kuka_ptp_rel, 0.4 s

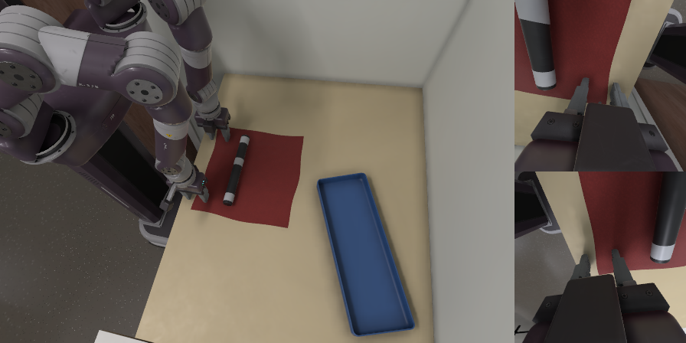R joints -15 55 43 103 0 -21 -76, 274 -134 13, 0 0 -100, 100 2 0, 42. L joints -25 51 47 96 1 -15 -64, 279 86 13, 1 0 -100, -100 -2 -1, 42. Torso joints 843. Base. Camera 616 -419 826, -20 43 -88, 97 23 -11

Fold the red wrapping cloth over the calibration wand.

R: PTP_REL {A1 -0.05, A2 0.01, A3 0.09, A4 -0.01, A5 0.14, A6 -0.26, A7 -0.04}
R: GRIP(2.1)
L: PTP_REL {A1 -0.05, A2 0.06, A3 -0.02, A4 -0.12, A5 0.38, A6 -0.06, A7 -0.29}
L: GRIP(1.9)
